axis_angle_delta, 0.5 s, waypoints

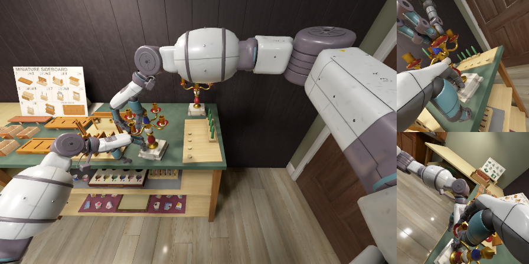R 734 8 224, -1 0 -100, 29 96 0, 13, tips 21 42 153, 33 75 154, 8 75 153. L 770 40 43, 13 -34 -93, -30 88 -36, 61, tips 22 -17 153, 30 -99 154, 6 -99 154. Base. Head -24 40. Camera 216 -36 566, 71 -32 -63, -41 -91 0

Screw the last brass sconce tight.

right position: 0.1 0.1 -0.1; rotation: 0.01 0.00 -1.00 37.7; gripper: 0.0; thumb: 0.3 2.2 -0.8; index: -0.2 -1.0 -0.3; middle: 0.0 -0.9 -0.4
left position: -0.1 0.1 -1.6; rotation: 0.73 0.68 0.01 2.5; gripper: 5.7; thumb: 0.0 0.0 0.0; index: 0.0 0.0 0.1; middle: 0.1 0.7 0.1
base: 0.0 0.0 0.0
